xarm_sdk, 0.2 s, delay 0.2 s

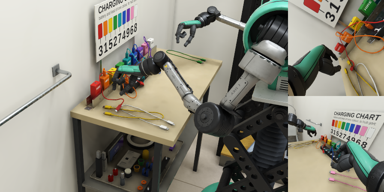R 454 -302 163, 6 62 -78, 79 45 42, 14, tips 15 26 124, 15 67 126, 6 43 74, -10 40 66, -21 39 59. L 564 141 93, 34 33 -88, -94 15 -31, 10, tips 15 -29 124, 15 -65 126, 7 -43 74, -10 -40 66, -21 -39 60. Base. Camera 17 1188 744, 33 -80 -50, -91 -40 4
right.set_servo_cartesian([454.4, -302.2, 162.8, 151.9, -27.4, 133.9])
right.set_gripper_position(126)
right.move_thumb(15.0, 26.1, 124.4)
right.move_index(15.3, 67.4, 125.9)
right.move_middle(6.1, 43.2, 73.8)
right.move_ring(-10.1, 40.3, 65.9)
right.move_little(-21.1, 39.0, 59.2)
left.set_servo_cartesian([563.6, 141.0, 92.9, -160.6, 21.5, -91.9])
left.set_gripper_position(91)
left.move_thumb(14.9, -28.7, 124.4)
left.move_index(15.0, -64.9, 125.5)
left.move_middle(6.7, -43.1, 74.3)
left.move_ring(-9.9, -40.3, 66.1)
left.move_little(-21.2, -39.1, 59.9)
base.move(0.0, 0.0, 0.0)

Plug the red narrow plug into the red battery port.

right.set_gripper_position(128)
right.move_thumb(14.9, 26.2, 124.4)
right.move_index(15.0, 68.1, 125.8)
right.move_middle(6.0, 43.2, 73.9)
right.move_ring(-10.2, 40.5, 65.6)
right.move_little(-21.3, 39.6, 58.7)
left.set_servo_cartesian([560.0, 139.7, 92.7, -150.5, 19.5, -78.3])
left.set_gripper_position(90)
left.move_thumb(15.0, -28.4, 124.5)
left.move_index(15.2, -64.4, 125.0)
left.move_middle(6.6, -43.1, 74.4)
left.move_ring(-9.9, -40.3, 66.0)
left.move_little(-21.0, -39.1, 60.1)
